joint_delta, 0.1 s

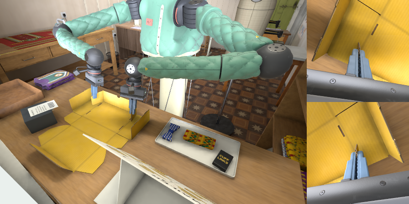R joints 75 30 -91 114 60 -86 91, 687 19 912, 25 1 -97, -9 -100 -3, 2. L joints 74 61 -91 127 60 -82 94, 643 274 912, 24 8 -97, 42 -90 3, 2. Torso joints 720. Base. Camera 1024 727 1390, -62 -52 -59, -65 76 0

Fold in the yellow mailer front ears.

R517487481495510535360498 L513498486500501525348498 T498 B500500500
